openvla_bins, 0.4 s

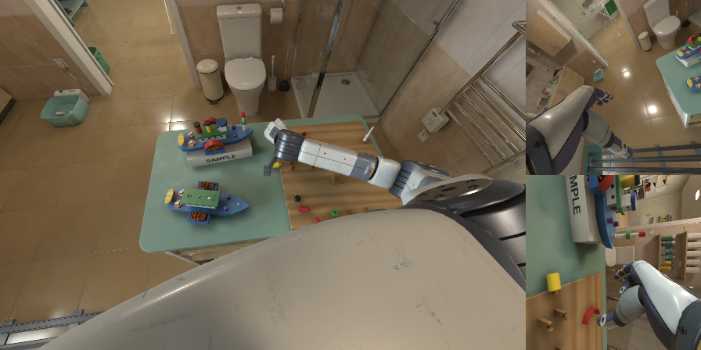R 73 -135 753, 44 -2 90, -71 -62 34, 56, tips 15 -2 124, 15 95 125, 7 43 74, -10 40 66, -21 39 60. L -578 87 152, 0 50 87, 39 80 -46, 96, tips 15 12 123, 21 -106 124, 4 -106 125, -13 -107 122, -28 -104 102. Base. Head -23 60. Camera 707, 0 -50 -87

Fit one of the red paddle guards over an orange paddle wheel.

165 106 147 139 180 179 149 128 128 128 128 128 128 128 128 128 128 128 128 128 128 128 128 128 128 128 128 128 255 128 128 128 128 128 128 128 128 128 128 128 128 128 128 128 128 128 128 128 128
